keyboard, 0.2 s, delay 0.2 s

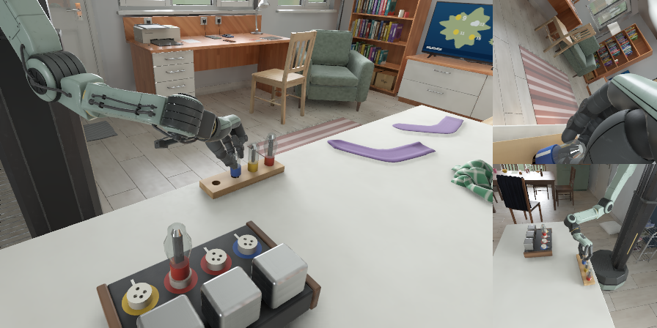R -15 399 726, 43 89 18, 14 -27 95, 17, tips 20 37 149, 30 73 150, 8 73 150, -13 48 73. Camera 479, 2 50 87, 100 -4 0

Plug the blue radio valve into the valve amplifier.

> r11 x14 ring 0 0 -2
